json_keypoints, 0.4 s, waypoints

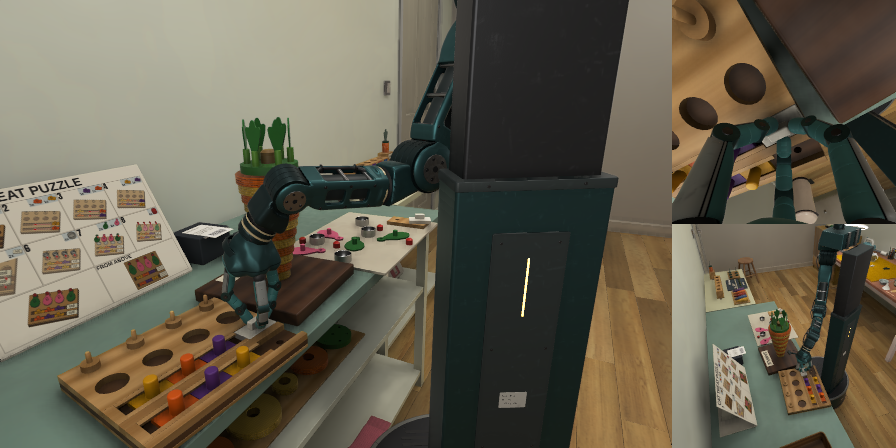R -106 438 807, 0 0 -100, -9 -100 0, 16, tips 0 -17 152, 13 8 152, -14 8 152. Base. Camera -764 286 1185, 95 1 -30, 0 -100 -3
{"arm": {"points": [-106.2, 438.7, 926.7, -104.9, 456.1, 806.6, -108.1, 420.6, 806.7], "thumb": [0.0, -16.9, 151.8], "index": [13.1, 7.6, 151.7], "middle": [-14.1, 8.1, 152.1]}, "base": [0.0, 0.0, 0.000]}

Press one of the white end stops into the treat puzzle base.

{"arm": {"points": [-99.4, 407.5, 973.6, -93.7, 434.4, 853.6, -106.1, 380.5, 853.6], "thumb": [0.0, -24.9, 151.8], "index": [22.6, 12.8, 152.2], "middle": [-23.3, 13.3, 152.5]}, "base": [0.1, 0.0, 0.000]}
